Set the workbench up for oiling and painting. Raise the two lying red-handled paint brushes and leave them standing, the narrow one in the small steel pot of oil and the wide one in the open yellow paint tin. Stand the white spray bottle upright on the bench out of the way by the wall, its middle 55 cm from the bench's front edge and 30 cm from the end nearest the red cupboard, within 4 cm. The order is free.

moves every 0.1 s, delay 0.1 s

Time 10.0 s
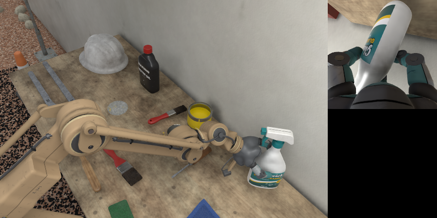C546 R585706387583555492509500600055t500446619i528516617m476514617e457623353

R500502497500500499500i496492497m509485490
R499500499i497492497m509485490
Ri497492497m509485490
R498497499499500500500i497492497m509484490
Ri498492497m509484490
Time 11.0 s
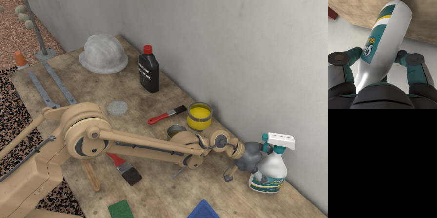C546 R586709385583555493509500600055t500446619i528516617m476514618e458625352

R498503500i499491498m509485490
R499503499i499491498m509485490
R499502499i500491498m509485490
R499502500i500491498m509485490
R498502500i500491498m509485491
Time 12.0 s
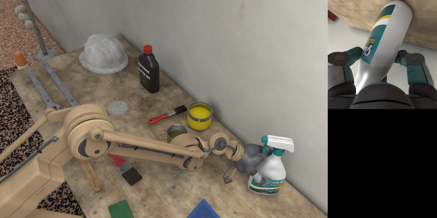C546 R586712385583555493509500600056t500446619i528516617m476514617e459627353

Ri501490498m509485490
Ri502490499m509485491
R499499499t500514497i500495499m508492494
Rt500503500i500498500m502498499
Rt500499500i501500500m499500500
R499499500500500500500
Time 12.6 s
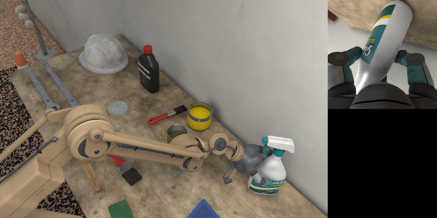C546 R586712385583555493509500600057t500445619i528516617m475514618e460627353

Rt500500499i502501500m499501500
Rt500501500
Rt500498500i504502500m496502500
Rt500493501i510506502m490506501
Rt500490500i517510502m483510501
Rt500489500i519511502m483510502
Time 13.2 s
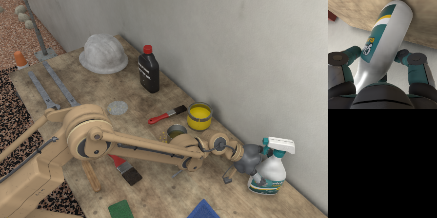C546 R586712385583555493509500600065t500441619i532519617m472516618e460627353

Rt500490500i518510501m478513501
Rt500489500i515508500m481511500
Rt500489500i513508500m482510499
R499499500t500494501i504502501m497502500
R492498500t500508500i492495500m509495499
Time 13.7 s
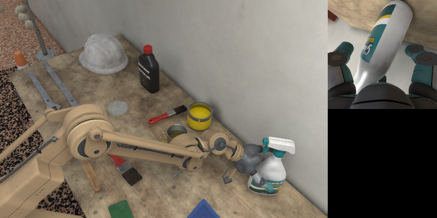C546 R586712385583555493509500600114t500424620i555532620m445531620e460627353

R482497501t500512500i490494500m510494500
R471494503i491495499m509495499
R463491504t500508499i493496500m508496500
R458487505t500508500i492495500m509495500
R455483507499499500500t500510500i490494500m510494500
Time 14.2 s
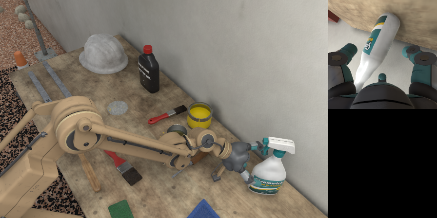C546 R574709386584554493509500600095t500434620i548528619m454527619e453619353

R455483513494494501500t500511500i490494500m510494500
R458484520489489501500t500511500i490494500m510494500
R465488525486485501500t500511500i489494500m509495500
R471491527485483501500t500511500i495497500m505497500
R474493528484483501500t500512500i495497500m504497500
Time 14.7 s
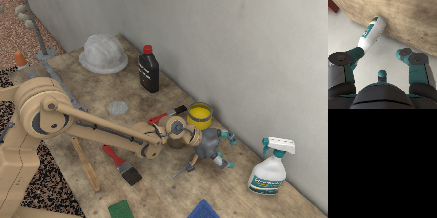C546 R551701395584555498494514599066t500449620i535520620m467519620e439607353

R474493528484482501500t500512500i496498500
R474493528484482500500t500506499i498499499m502499499
R474494527484482499500t500506498i490494496m509495496
R474496528484481499500t500503500i499499500m501500500
R474497528484481499500t500501500i499500500m501500500
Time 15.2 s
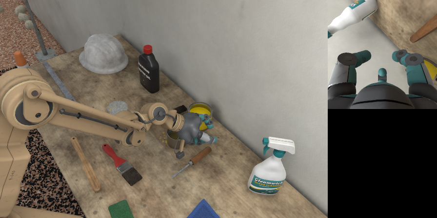C546 R537697411582556508463543582048t500463619i529517619m472516619e431603355

R474498527485482498500t500505499i495497498m505497498
R474500527485482498500t500501500i502501501m498501501
R474502527485481497500t500502500i499499500m501500500
R475503527485481497500t500500501i504502502m496502502
R475504527485482497500
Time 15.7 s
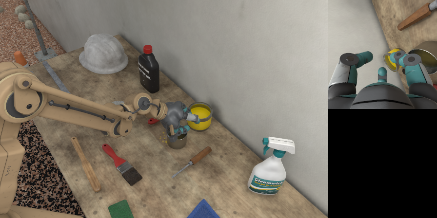C546 R522697426579558520441565548042t500466619i526515619m474515619e425601358

R474505527486482496500
R474506527486481496500
R474507527486481495500
R475508527486481495500
R475509526486482495500
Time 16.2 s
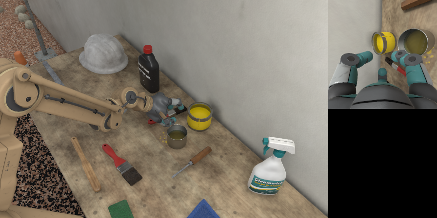C546 R508700441575559531437577506045t500466620i529517620m472516620e422602363

R477515523488484495500
R481522520490486496500
R488525514493490497500
R493526507496494498500
R497521503
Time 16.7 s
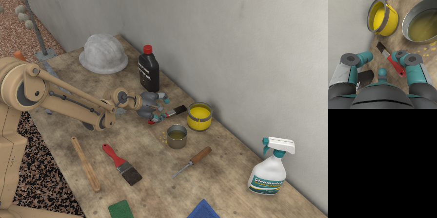C546 R498710453570560538447580473045t500466620i529517620m472516620e421607372

R499515501
R500509500
hold
R500500499
hold
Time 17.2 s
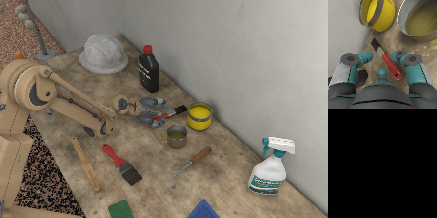C546 R497718454570560539448580470045t500466620i529517620m472516620e424612376

hold
R500503505
R499507510
R499511515
R499512516
R499513513
